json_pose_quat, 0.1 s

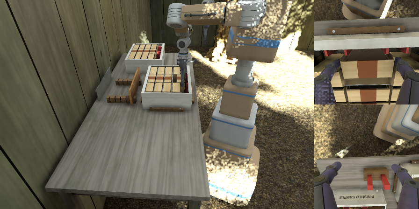R 340 -309 236, 0 0 -100, -30 95 0, 111, tips 0 -64 147, 0 63 147. L 347 114 105, 1 1 -100, -39 92 0, 116, tips 0 67 146, 0 -65 147. Base. Camera -58 1181 728, 40 -71 -58, -89 -46 -4
{"right": {"position": [0.340, -0.309, 0.236], "rotation": [0.000, -0.154, 0.988, 0.000], "gripper": 0.111, "thumb": [0.000, -0.064, 0.147], "index": [0.000, 0.063, 0.147]}, "left": {"position": [0.347, 0.114, 0.105], "rotation": [0.005, -0.198, 0.980, 0.002], "gripper": 0.116, "thumb": [0.000, 0.067, 0.146], "index": [0.000, -0.065, 0.147]}, "base": [0.000, 0.000, 0.000]}

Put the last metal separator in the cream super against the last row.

{"right": {"gripper": 0.110}, "left": {"position": [0.348, 0.114, 0.107], "gripper": 0.115, "thumb": [0.000, 0.066, 0.146], "index": [0.000, -0.066, 0.146]}}
